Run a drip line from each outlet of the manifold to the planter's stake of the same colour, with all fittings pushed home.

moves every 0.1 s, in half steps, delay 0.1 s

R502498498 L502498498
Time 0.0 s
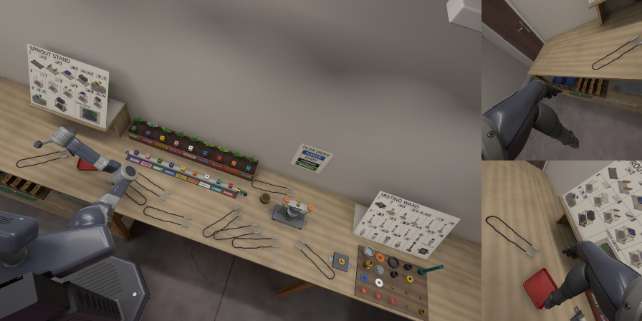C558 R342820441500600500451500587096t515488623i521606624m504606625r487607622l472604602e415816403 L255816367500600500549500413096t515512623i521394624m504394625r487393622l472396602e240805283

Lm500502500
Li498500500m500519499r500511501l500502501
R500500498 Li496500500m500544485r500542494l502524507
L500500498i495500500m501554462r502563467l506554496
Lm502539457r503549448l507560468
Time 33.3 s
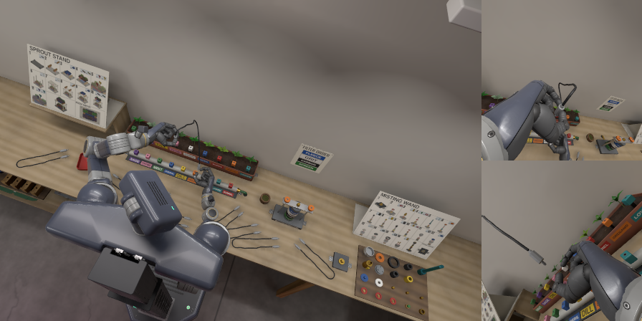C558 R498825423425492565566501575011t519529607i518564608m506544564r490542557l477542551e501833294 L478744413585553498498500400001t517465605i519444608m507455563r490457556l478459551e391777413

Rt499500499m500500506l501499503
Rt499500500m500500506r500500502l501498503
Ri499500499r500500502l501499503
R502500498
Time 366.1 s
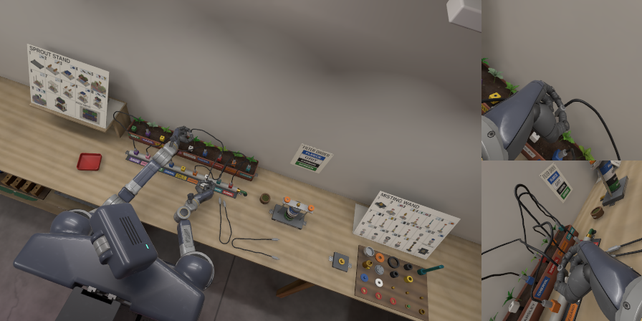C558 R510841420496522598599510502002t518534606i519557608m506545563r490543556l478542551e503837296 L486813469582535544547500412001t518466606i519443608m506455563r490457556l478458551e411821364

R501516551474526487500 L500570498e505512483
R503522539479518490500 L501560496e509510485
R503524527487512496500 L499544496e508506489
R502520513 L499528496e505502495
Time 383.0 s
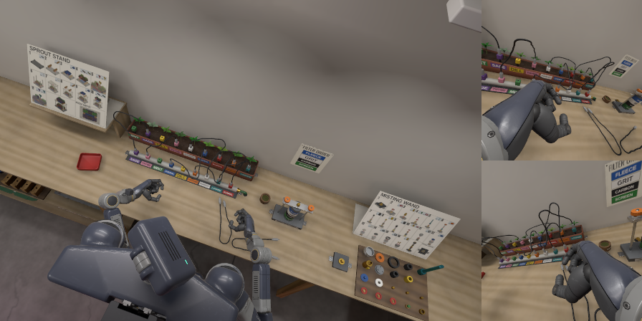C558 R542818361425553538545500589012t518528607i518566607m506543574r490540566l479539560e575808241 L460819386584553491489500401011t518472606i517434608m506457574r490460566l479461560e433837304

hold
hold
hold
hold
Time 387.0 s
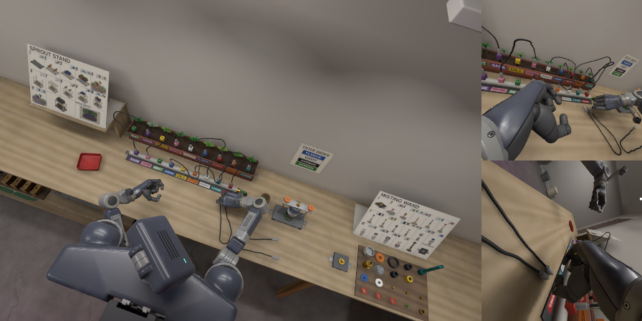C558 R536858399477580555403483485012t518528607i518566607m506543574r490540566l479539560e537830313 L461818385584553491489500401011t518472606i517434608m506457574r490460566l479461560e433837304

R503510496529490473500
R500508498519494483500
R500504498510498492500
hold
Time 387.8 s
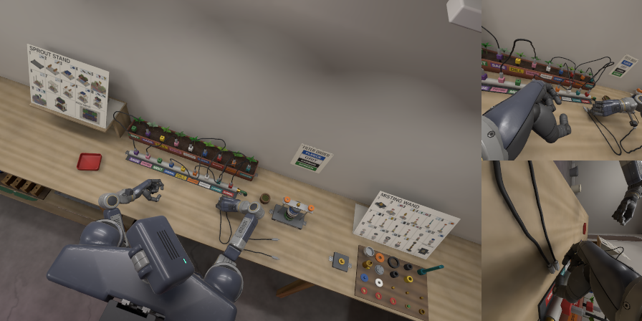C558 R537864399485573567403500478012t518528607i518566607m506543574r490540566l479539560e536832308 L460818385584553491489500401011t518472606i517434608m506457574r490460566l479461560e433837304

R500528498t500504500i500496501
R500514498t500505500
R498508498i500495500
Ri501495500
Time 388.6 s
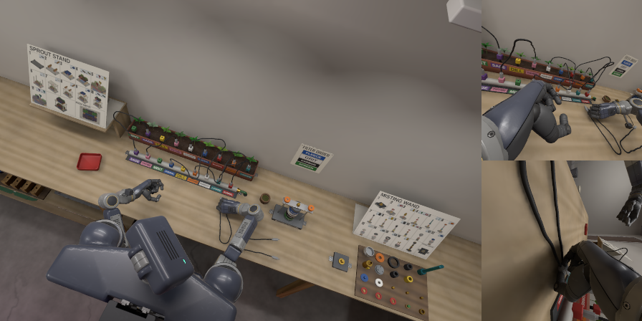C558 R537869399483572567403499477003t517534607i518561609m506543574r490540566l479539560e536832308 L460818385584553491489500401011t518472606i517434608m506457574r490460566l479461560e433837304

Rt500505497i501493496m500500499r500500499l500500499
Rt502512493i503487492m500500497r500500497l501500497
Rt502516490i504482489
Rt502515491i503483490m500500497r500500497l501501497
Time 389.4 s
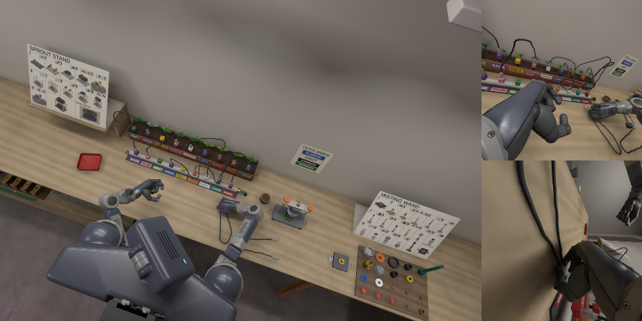C558 R537867399484572567403499477001t519535607i518559608m507543568r490540560l479540555e536833308 L461819385584553491489500401011t518472606i517434608m506457574r490460566l479461560e433837304

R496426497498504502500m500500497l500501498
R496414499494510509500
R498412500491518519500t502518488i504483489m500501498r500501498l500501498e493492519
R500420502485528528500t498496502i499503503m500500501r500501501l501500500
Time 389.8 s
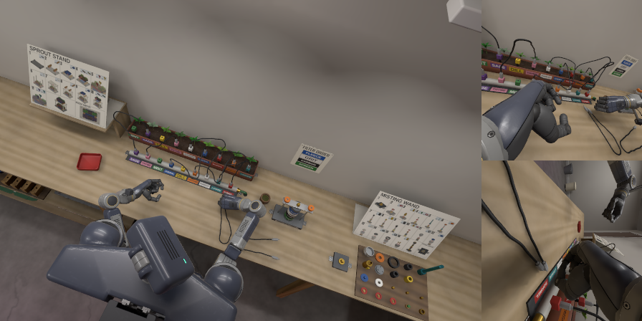C558 R537852399484574566402494483000t520541604i520552605m507543565r490540558l479541553e536832309 L460818385584553491489500401011t518472606i517434608m506457574r490460566l479461560e433837304

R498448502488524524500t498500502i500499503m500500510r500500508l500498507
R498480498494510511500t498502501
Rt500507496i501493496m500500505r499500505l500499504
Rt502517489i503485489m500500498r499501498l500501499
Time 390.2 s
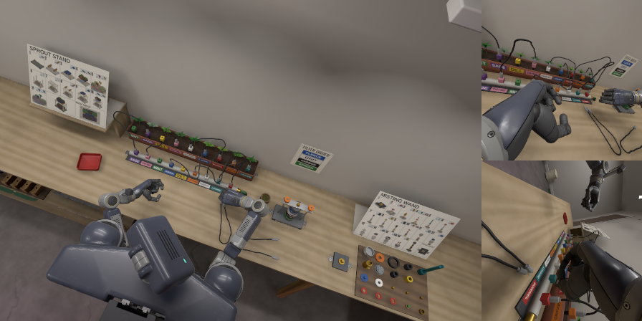C558 R537843399482576562402480497000t518540606i519552608m507543574r490540565l478539559e535831311 L460818385584553491489500401011t518472606i517434608m506457574r490460566l479461560e433837304

Rm500500498r500500498l501500498
R500502498500498498500t502511493i502491493
R499510496503494496500t501498498i500504498m499500501r500500501l501500501
R499528496506488491500t500487502i498515501m499500502r500500502l500500502
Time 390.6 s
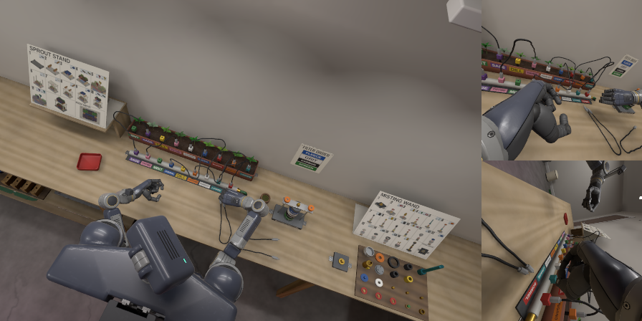C558 R537843399482576562402481495000t518541606i520551607m507543572r490540563l479539557e535831311 L460818385584553491489500401011t518472606i517434608m506457574r490460566l479461560e433837304

R499548494507484485500t499485501i498516502m500500502r500500502
R499558496509482481500i498511502r500500502l500500502
R496560497510482479500l500500501
R498546498509486485500t500499500
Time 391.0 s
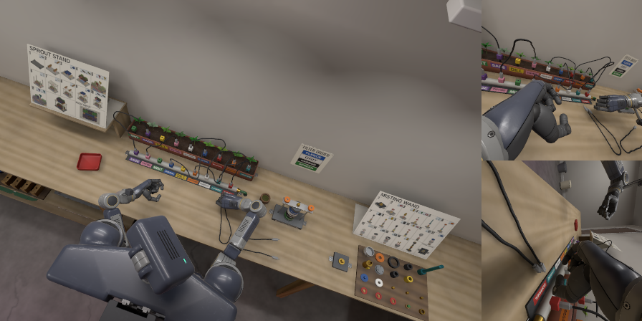C558 R536854398483574565402493482013t517527606i517567608m506543574r490540566l479539559e535832309 L460818385584553491489500401011t518472606i517434608m506457574r490460566l479461560e433837304

R498530498506492491500
Rt500501500i500499500
R498502498
hold
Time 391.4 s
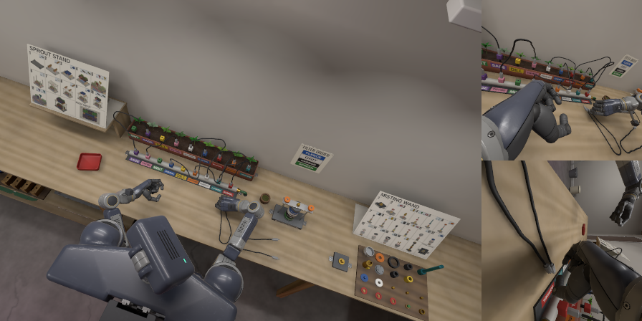C558 R536860398484573566403500477013t517527606i517567608m506543574r490540566l479539560e535832308 L460818385584553491489500401011t518472606i517434608m506457574r490460566l479461560e433837304

Ri500499500
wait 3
R502498500
hold
R500498498
hold
hold
R502524498502496500500
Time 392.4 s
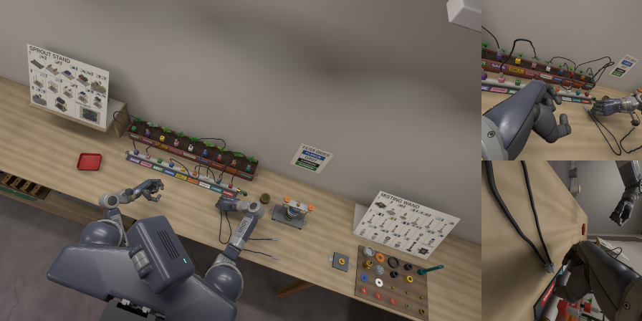C558 R536860398484573566403500477012t517528606i517566608m506543574r490540566l479539560e535832308 L460818385584553491489500401011t518472606i517434608m506457574r490460566l479461560e433837304

R506546501
R506540501502498498500
R504522499
R504512499500500500500
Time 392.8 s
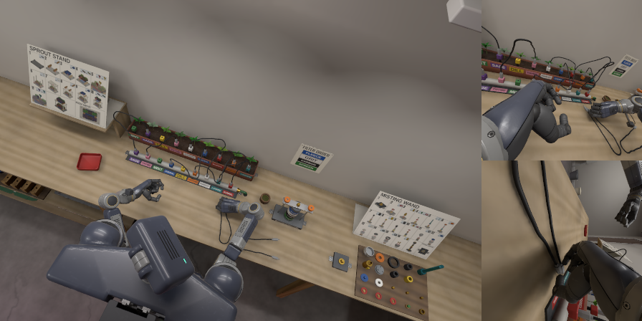C558 R537867399483572567403500475012t517528606i517566608m506543574r490540566l479539560e536832308 L461819385584553491489500401011t518472606i517434608m506457574r490460566l479461560e433837304

R506508499t500504500i500495500
R506508499
R504508501i501495500
Rt500502500i500500499
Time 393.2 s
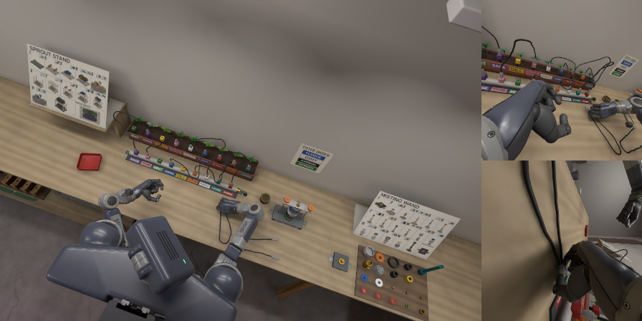C558 R538868399482572567403500475008t517531606i517565608m506543574r490540566l479539560e536832309 L460818385584553491489500401011t518472606i517434608m506457574r490460566l479461560e433837304

Rt500502500
Rt500502500
R502508498t500502500i500500501
Rt500502500i500501501
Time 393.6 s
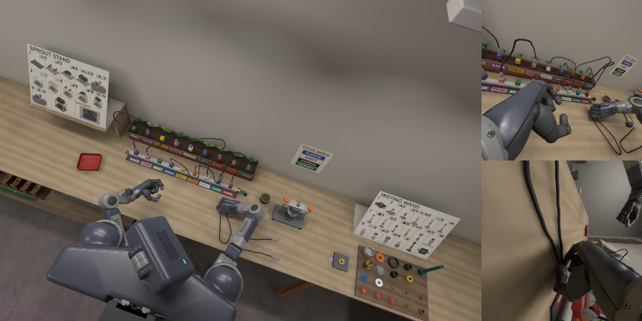C558 R538869399482572567403500475007t517533606i517566607m506543574r490540566l479539560e536832309 L460819385584553491489500401011t518472606i517434608m506457574r490460566l479461560e433837304

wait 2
Rt500501500
hold
R498504498t500498499i500499500
R494498497t501505496i501492497m500500498r500500498l500500498
R490482496t500501501i500496501m500500501r499500500l501500500
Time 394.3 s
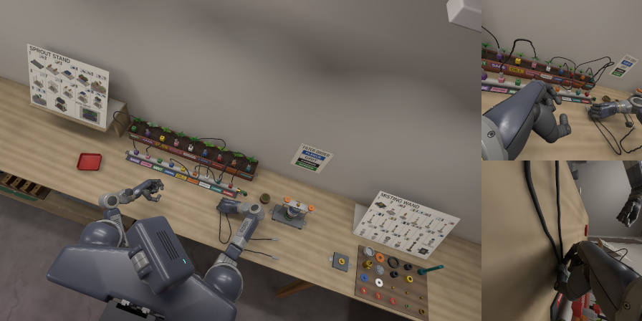C558 R538868399483572567403500475005t517535606i517567607m506543574r490540566l479539560e537832309 L460818385584553491489500401011t518472606i517434608m506457574r490460566l479461560e433837304

R489452494i500497501r500500501l500500501
R487428496500502502500t500494502i500497502r500500501l500500501
R488420498496510510500i501495500
R490420498491520519500i501495500
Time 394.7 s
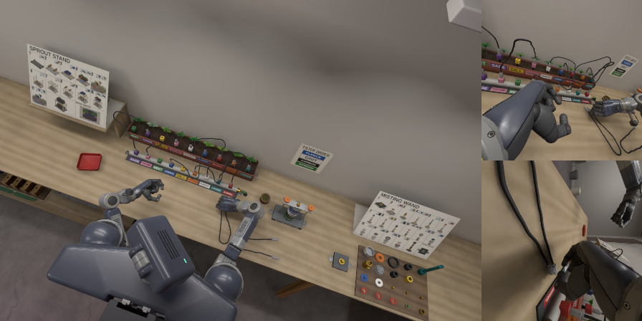C558 R536859399483573567403499476003t517535607i518562608m507543574r490540566l478539560e536832308 L461818385584553491489500401011t518472606i517434608m506457574r490460566l479461560e433837304

R492430499485530526500i501495500
R494438501484538532500i500495500
R492444501482540535500i500495500
R492446501482540535500t500502499i500498499
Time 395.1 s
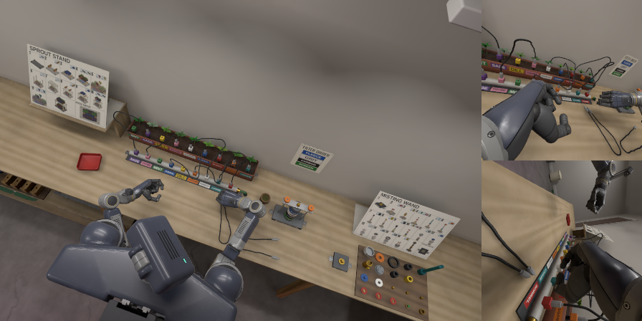C558 R534842399483576562403477502003t518531606i519555608m507543575r490540566l478539560e533833308 L461818385584553491489500401011t518472606i517434608m506457574r490460566l479461560e433837304

R492446501480538535500t501512495i502491494m500500498r500500498l501500498
R492446501479536537500t500505500i500498500m500501500r500501500l501500500
R490446500479536539500t500502502r500500501
R490448498479536539500t499501502m500500501r500500501l500500501
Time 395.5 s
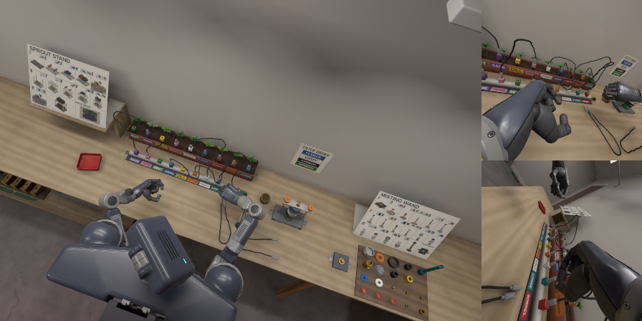C558 R532832399480580556415457530000t518538605i520550606m507543573r490540565l479539559e531833307 L460818385584553491489500401011t518472606i517434608m506457574r490460566l479461560e433837304

R490448498477534539500t500504500e484500499
R490446498477532539500t500505500e483498503
R490446500479532541500t501504498i501496498
R490450500479532541500m500500497r500500497l501500497
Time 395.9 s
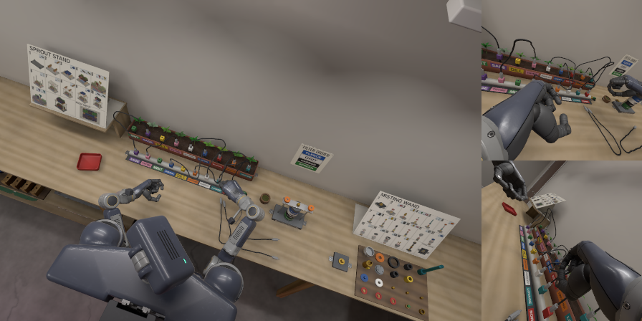C558 R529819399468581548446442561000t517540607i519552608m507543574r490540566l479539560e528833306 L460818385584553491489500401011t518472606i517434608m506457574r490460566l479461560e433837304

R488452498479530541500t500502498i500497498
R489450496481530541500t500502499m500500497r500500497
R489452496483530542500i500498499m500500497r500500497l500501498
R489454496484528542500m500500497r500501498
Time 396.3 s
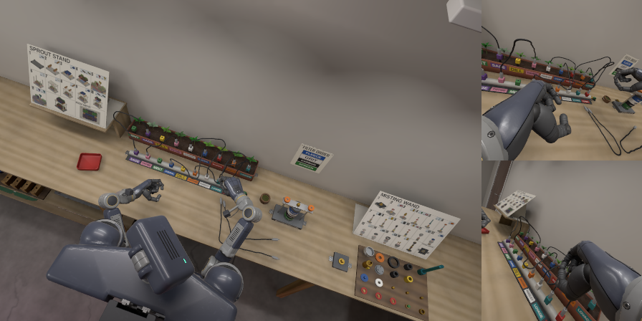C558 R527808399454576545481442579000t517540606i519551608m507544571r490540563l479539557e526833305 L460819385584553491489500401011t518472606i517434608m506457574r490460566l479461560e433837304

R489456496484528542500t500501499r500501498
R489458496484530542500l500500499
R487458494486530542500
R487460494488530543500
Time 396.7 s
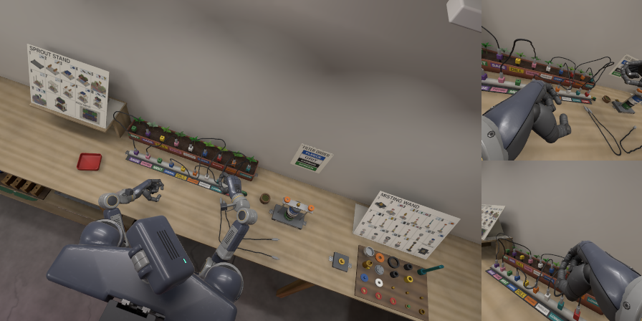C558 R524799398443566548513449585000t517539606i519551608m507544569r490541561l479540555e524834304 L460818385584553491489500401011t518472606i517434608m506457574r490460566l479461560e433837304

R487462494491530541500
R485464491491530539500
R485464491491532539500
R485466491491534539500
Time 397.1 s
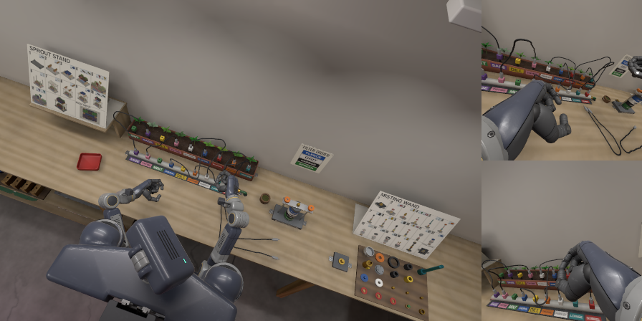C558 R521790398436551558546465582000t517539606i519551608m507544569r490541561l479540555e520834301 L460818385584553491489500401011t518472606i517434608m506457574r490460566l479461560e433837304

R483468491491534537500e467496502
R482466489492534533500
R480458488492534531500
R473446481494528525500
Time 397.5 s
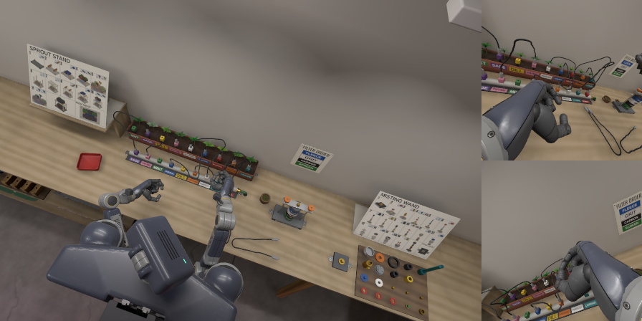C558 R517781396442537573575489565000t517539606i519551608m507544569r490541561l479540555e511832303 L460819385584553491489500401011t518472606i517434608m506457574r490460566l479461560e433837304

R463434469497518516500
R455430457499510508500
R453440445497506504500i500499499
R456450437
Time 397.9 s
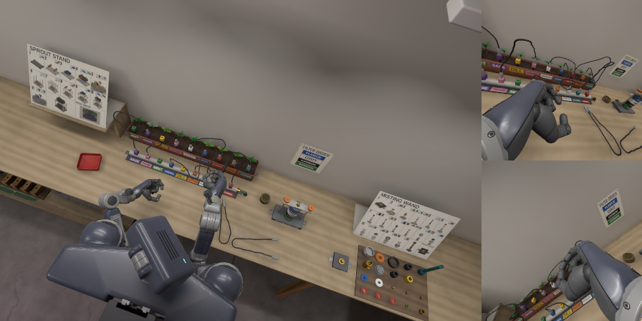C558 R509769391447532578583499556000t517539606i519551608m507544569r490541561l479540555e502826310 L460819385584553491489500401011t518472606i517434608m506457574r490460566l479461560e433837304

R460450438
R467452447
R476458465
R485470481
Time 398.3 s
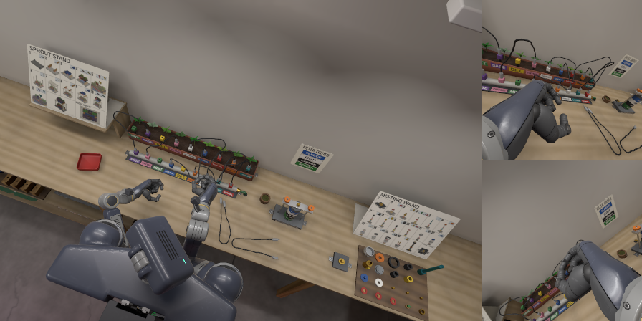C558 R500758378448533579584500555000t517539606i519551607m507544569r490541561l479540555e491818314 L460818385584553491489500401011t518472606i517434608m506457574r490460566l479461560e433837304

R495484493
hold
hold
R503500496
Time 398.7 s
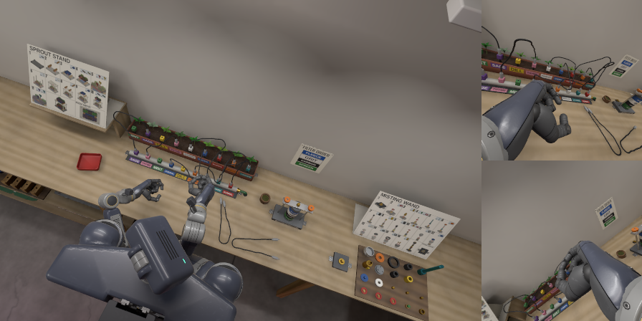C558 R498754376448533579583500555000t517539606i519551607m507544569r490541561l479540555e487814316 L460819385584553491489500401011t518472606i517434608m506457574r490460566l479461560e433837304

R501500496503498496500i500499499
R500498500506494491500t500497500i499505500m499500502r500500502l500500502
R499496504509488481500t500491501i499512500m500499503r500499503
R498496510513482470500t500489501i498514500m500499504r500498503
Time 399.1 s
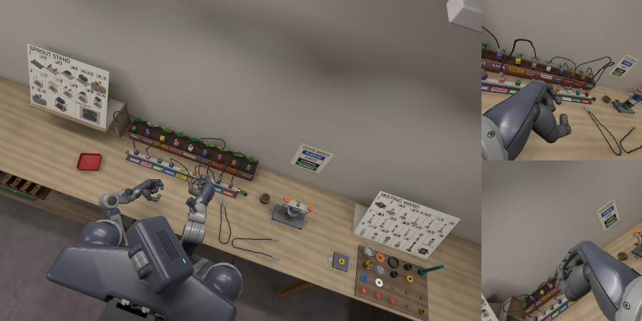C558 R498754376447533578581494558000t517538606i519554607m506543570r490541562l478540556e489816316 L460818385584553491489500401011t518472606i517434608m506457574r490460566l479461560e433837304

R497500516517476460500t500491501m500500502r500499503l500500502
R496506524520474457500t500496499m500501503
R495510530522472457500t500499499l500500502
R494518535522472457500r500501501
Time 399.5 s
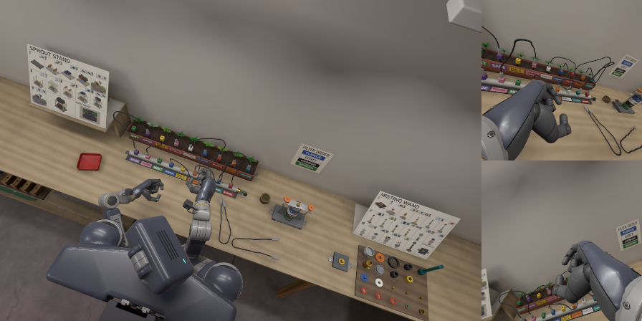C558 R497755381445540573563463568012t517528606i517566607m507543574r490540565l478540558e500822316 L460819385584553491489500401011t518472606i517434608m506457574r490460566l479461560e433837304

R495526538521472459500
R497536538519470461500l501499501
R502542537519470461500
R506546536519472463500
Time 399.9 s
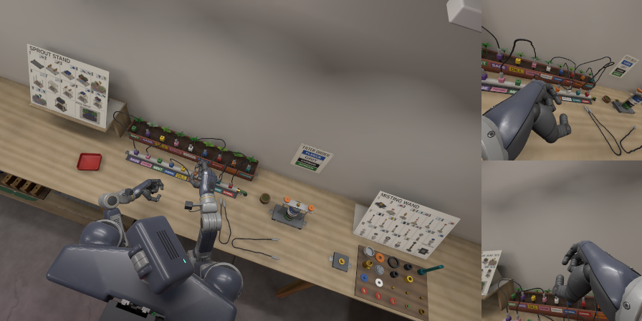C558 R496762390443548567531438572012t517528606i517566607m507544574r490540566l479539560e513829313 L460819385584553491489500401011t518472606i517434608m506457574r490460566l479461560e433837304

R508552534518472467500
R511558530518472467500
R516560527516474466500
R518562524516474468500
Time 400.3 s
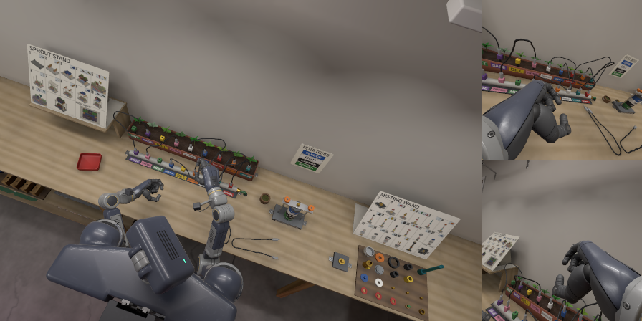C558 R498773397444554562502426567012t517528606i517566607m507544575r490540566l479539560e520832309 L460819385584553491489500401011t518472606i517434608m506457574r490460566l479461560e433837304

R521568520515474470500
R525570517513474470500e514500498
R528574515514474468500
R530578511514476468500
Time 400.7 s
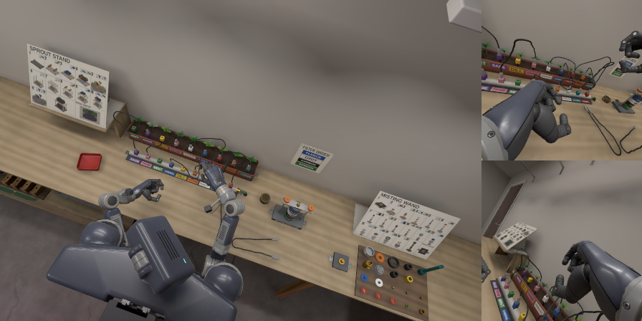C558 R503788402446561557472422556012t517528606i517566607m507544575r490540566l479539560e526832308 L460818385584553491489500401011t518472606i517434608m506457574r490460566l479461560e433837304

R535580508512476468500
R538582505512476468500
R540584503512476468500
R543588499512474466500
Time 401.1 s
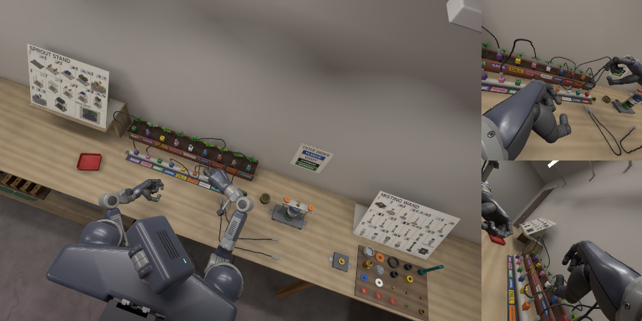C558 R511806404451568554444428541012t517528606i517566607m507544575r490540566l479539560e529832309 L460819385584553491489500401011t518472606i517434608m506457574r490460566l479461560e433837304

R545590496513474464500
R546592494511476463500
R546592492511476463500
R547588488511476463500
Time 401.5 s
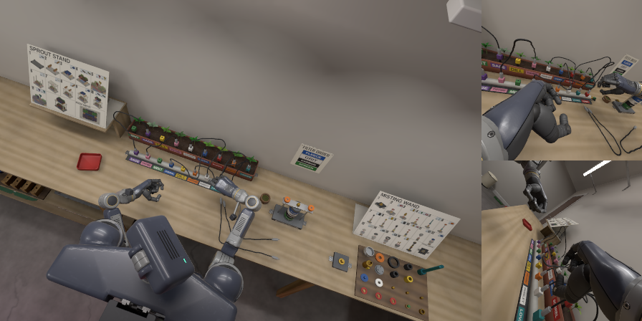C558 R522830404461577551419445520012t517528606i517566607m507544575r490540566l479539560e535831312 L460818385584553491489500401011t518472606i517434608m506457574r490460566l479461560e433837304

R545586486511476461500
R541584485511474459500
R537578486514474458500
R529568487514476456500
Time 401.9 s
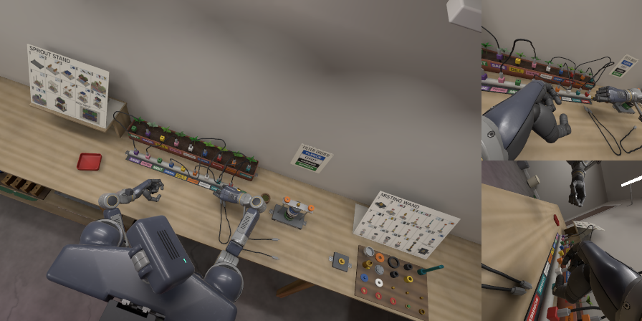C558 R531847401473581552405467501012t517528606i517566607m507544575r490540566l479539560e539830312 L461818385584553491489500401011t518472606i517434608m506457574r490460566l479461560e433837304

R521554487513478460500
R512534492510484469500
R505518495505490481500
hold
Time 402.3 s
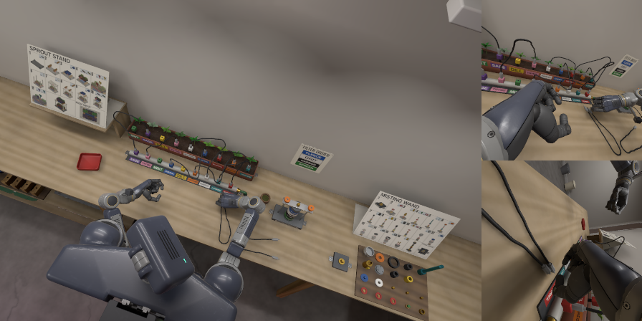C558 R537859399488582556401496484012t517528606i517566607m507544575r490540566l479539560e540831310 L461818385584553491489500401011t518472606i517434608m506457574r490460566l479461560e433837304

R500500498
hold
hold
R492524497500500498500
R489546494502498498500
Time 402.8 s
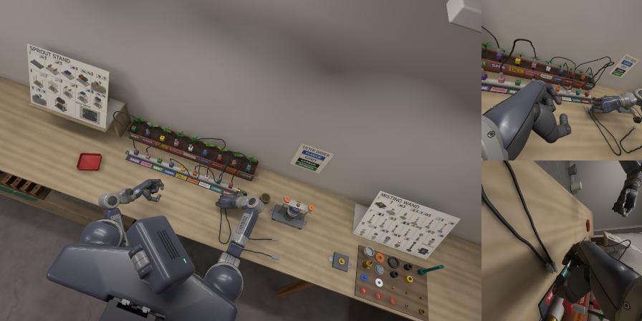C558 R537860399489582557402500482012t517528606i517566607m507544575r490540566l479539560e540831310 L461818385584553491489500401011t518472606i517434608m506457574r490460566l479461560e433837304

R491540494
R494522497
R494512497
R492508497t500504500i500496500
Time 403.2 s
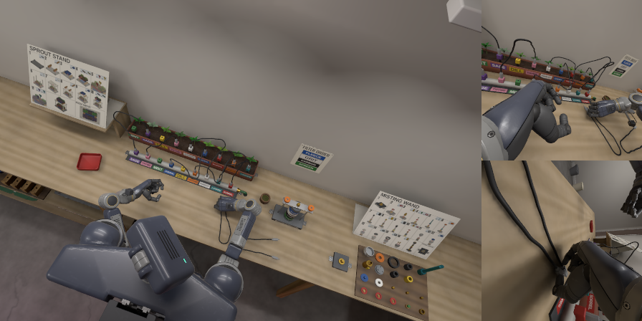C558 R535869399490581557402501481012t517528606i517566607m507544575r490540566l479539560e539832308 L460818385584553491489500401011t518472606i517434608m506457574r490460566l479461560e433837304

R494506497t500505500i500500501
R498504498t500501500i500499500
Rt501506498i501494498m500500498r500500498l500500498
Rt501512495i502488495m500500497r500500497l500500497
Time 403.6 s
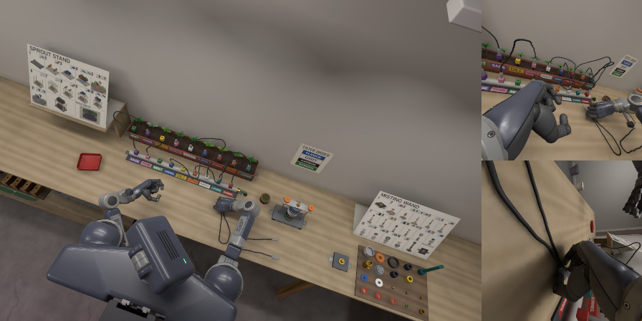C558 R534870398489581557402501481009t517530606i518565607m507544574r490540566l479539560e539832307 L460818385584553491489500401011t518472606i517434608m506457574r490460566l479461560e433837304

Rt502516492i503484492m500500497
R500502498t502516492m500500497r500500497l501500497
Rt501512495i502488494m500500497r500500497
Rt500506498i501494498m500500497l501501498
